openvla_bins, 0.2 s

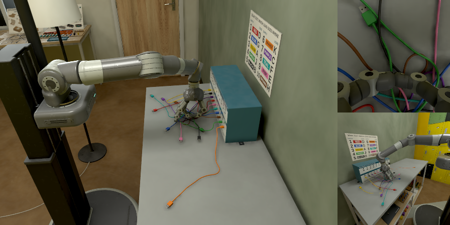R 138 26 1503, 1 95 32, -100 0 3, 0, tips 0 -9 158, 30 96 175, 0 7 161, -30 96 175. Base. Camera 893, -5 -83 -55

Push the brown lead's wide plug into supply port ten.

129 134 133 128 127 129 5 128 114 134 128 141 120 128 149 138 128 141 120 128 128 128
